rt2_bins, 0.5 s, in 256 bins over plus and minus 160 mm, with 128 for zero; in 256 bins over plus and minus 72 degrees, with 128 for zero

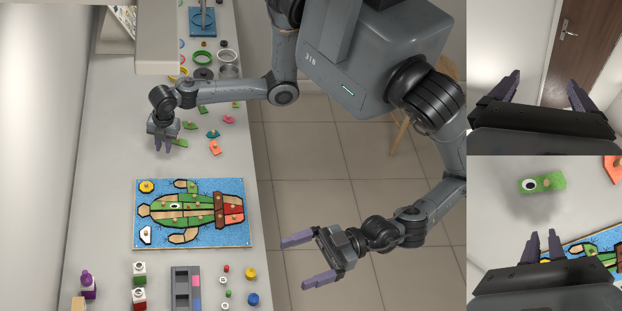R 330 -382 69, 0 0 -100, -66 75 0, 21. L 427 296 399, 97 -26 -3, 26 97 0, 94. Base. Camera 988 667 1470, -44 -48 -75, -79 60 8

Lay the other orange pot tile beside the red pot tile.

0 128 128 128 128 128 128 199 128 128 128 128 128 128 0 152 198 100
